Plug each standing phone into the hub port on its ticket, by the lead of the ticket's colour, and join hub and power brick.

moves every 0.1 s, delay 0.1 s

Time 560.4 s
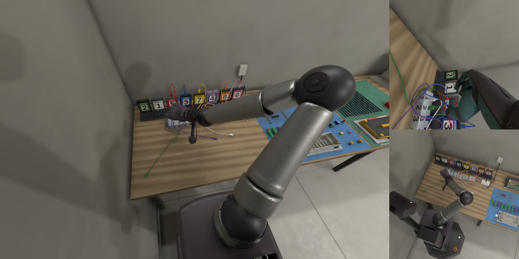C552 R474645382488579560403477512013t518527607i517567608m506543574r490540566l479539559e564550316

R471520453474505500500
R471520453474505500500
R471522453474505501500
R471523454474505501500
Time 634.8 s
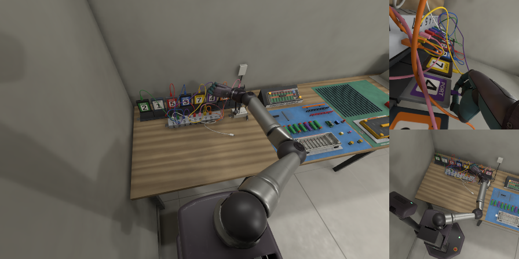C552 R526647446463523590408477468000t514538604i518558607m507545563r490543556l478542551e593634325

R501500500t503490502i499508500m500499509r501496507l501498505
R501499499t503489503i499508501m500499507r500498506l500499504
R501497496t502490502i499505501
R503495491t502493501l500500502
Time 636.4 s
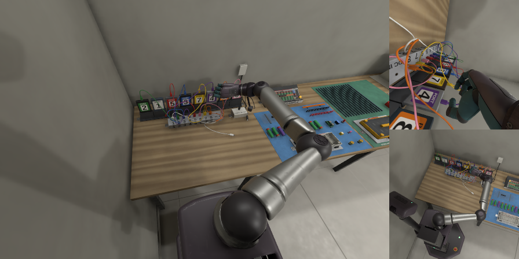C552 R532642429454547575412490453013t517527606i518566608m507544574r490540567l479539559e599613320

R503495485488487481500
R504496483488488481500
R504496482489488480500
R505497480490488479500
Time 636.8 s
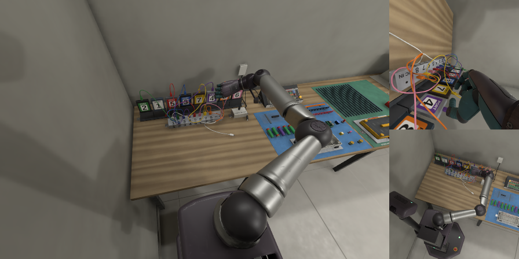C552 R533642424456565561419500442013t517527606i518566608m507544574r490540567l479539559e594601325

R505498479490488479500
R505499477490489479500
R506501476490489479500
R506503474489489479500
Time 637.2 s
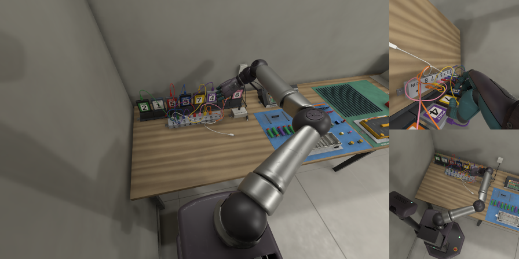C552 R535642418465580548428510431013t517527606i518566608m507544574r490540567l479539559e588592328

R507505471489489479500
R508509469488489480500
R509512467488489480500
R510517466487489481500
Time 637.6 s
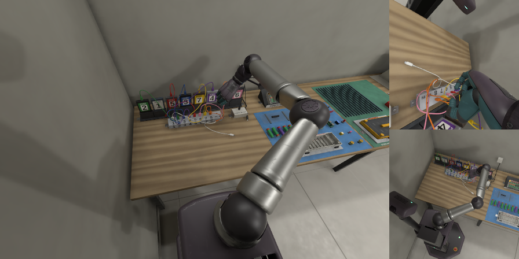C552 R538644409479592534440516422013t517527606i518566608m507544574r490540567l479539559e583584330

R511522466486489482500
R512528468485488482500e488503511
R511533470485488483500
R511538474485488483500
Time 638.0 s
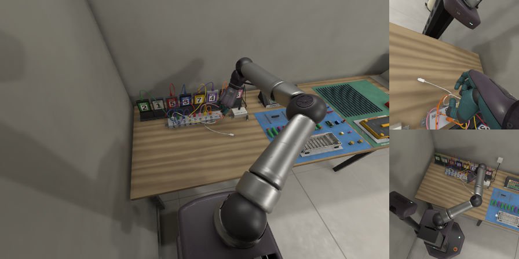C552 R542651398495598519453514413013t517527606i518566608m507544574r490540567l479539559e579582331

R510541477485488482500
R510544482486488482500
R509544486488488482500
R508541490490489483500
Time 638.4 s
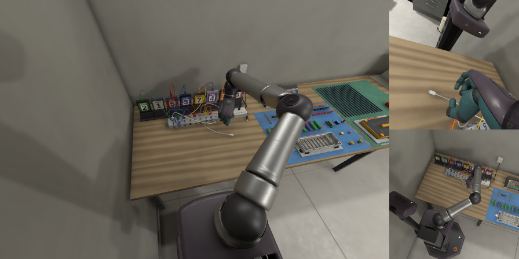C552 R546664390512599503467507406013t517527606i518566608m507544574r490540567l479539559e574586337

R507536492492490484500
R505528494493492487500
R503520496495494491500e486516511
R502511498e492512507
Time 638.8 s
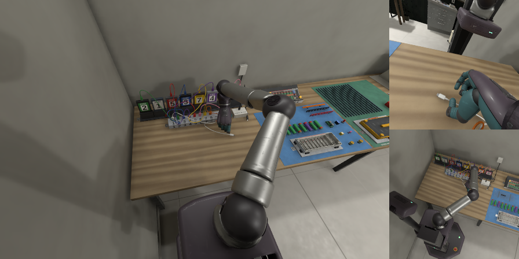C552 R549676387529596495478501402013t517527606i518566608m507544574r490540567l479539559e567592343

R501505498499498497500
hold
R500500499
hold
